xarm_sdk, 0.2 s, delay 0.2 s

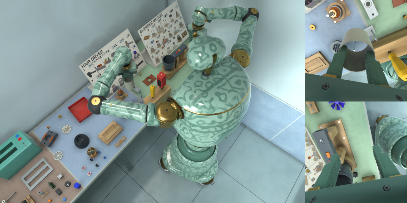R 399 -283 1046, 0 -1 -100, -99 -14 0, 58. L 450 208 1028, 0 1 -100, -52 -85 -1, 33. Base. Camera -239 529 2029, 41 -29 -86, -63 -78 -4
right.set_servo_cartesian([399.0, -282.8, 1046.2, 179.8, -0.3, -82.0])
right.set_gripper_position(447)
left.set_servo_cartesian([450.1, 208.4, 1027.9, -179.4, 0.7, -31.5])
left.set_gripper_position(259)
base.move(0.0, 0.0, 0.0)

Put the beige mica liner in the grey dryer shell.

right.set_servo_cartesian([398.8, -282.7, 1046.3, 179.8, -0.2, -82.0])
left.set_servo_cartesian([476.9, 89.4, 1035.3, -179.7, 0.0, -31.1])
left.set_gripper_position(271)
